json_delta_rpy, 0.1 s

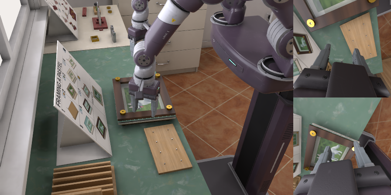R 406 -273 173, 1 0 -100, -86 -51 -1, 60. L 461 82 143, -1 -1 -100, -84 54 0, 60. Base. Camera 620 822 792, -17 -77 -62, -98 21 1

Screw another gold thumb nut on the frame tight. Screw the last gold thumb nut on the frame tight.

{"right": {"position": {"x": -11.5, "y": -2.7, "z": 7.4}, "rotation": {"roll": 0.1, "pitch": 0.1, "yaw": 4.1}}, "left": {"position": {"x": -9.8, "y": 11.2, "z": 5.8}, "rotation": {"roll": 0.1, "pitch": -0.1, "yaw": 5.4}}}
